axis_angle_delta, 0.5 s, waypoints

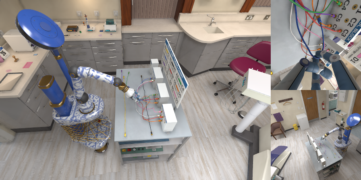R 582 -122 1053, 67 -23 -71, 67 -23 71, 13, tips 0 28 102, 7 4 146, -7 4 146. Base. Camera 496 -793 1968, 6 65 -75, 100 -7 2

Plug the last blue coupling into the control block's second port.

position: -1.9 -1.9 0.7; rotation: -0.01 0.01 -1.00 19.8; gripper: 1.1; thumb: 0.0 0.0 -0.1; index: -0.2 0.0 -0.1; middle: 0.2 0.0 -0.1
base: 0.0 0.0 0.0
